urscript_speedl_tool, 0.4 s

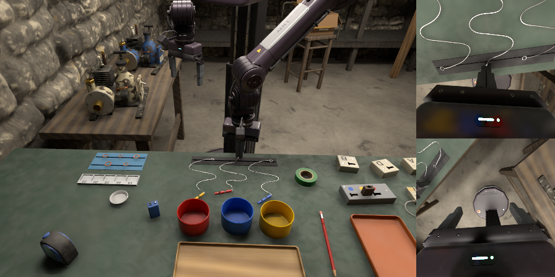R -79 373 878, 0 100 0, -79 0 61, 110. L 99 556 680, 0 100 1, -96 0 27, 1. Camera 577, -1 59 81, 100 1 0

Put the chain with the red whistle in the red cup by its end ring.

speedl(in_tool([0.000, 0.000, 0.000, 0.00, 0.00, 0.00]), a=5) # right
rq_move(0) # right
speedl(in_tool([-0.002, 0.002, -0.021, 0.00, 0.00, 0.00]), a=5) # left
rq_move(255) # left
